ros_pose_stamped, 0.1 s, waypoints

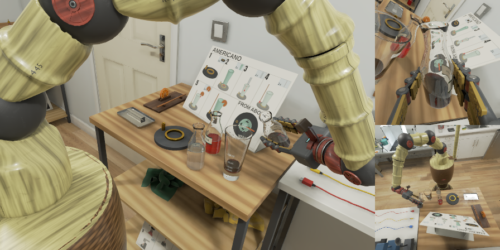R 591 -284 145, 50 81 -31, 75 -23 62, 53. Base. Camera -89 -466 535, 70 51 -50, 61 -79 6
pose: {position: {x: 0.5906, y: -0.2845, z: 0.1454}, orientation: {x: -0.524, y: -0.616, z: -0.582, w: 0.088}}
gripper: {position: 0.0534}
base: {forward: 0.0000, left: 0.0000, turn_left: 0.000}

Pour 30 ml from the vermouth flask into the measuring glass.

pose: {position: {x: 0.5968, y: -0.2597, z: 0.1478}, orientation: {x: -0.450, y: -0.672, z: -0.588, w: 0.020}}
gripper: {position: 0.0441}
base: {forward: -0.0002, left: -0.0004, turn_left: 0.000}
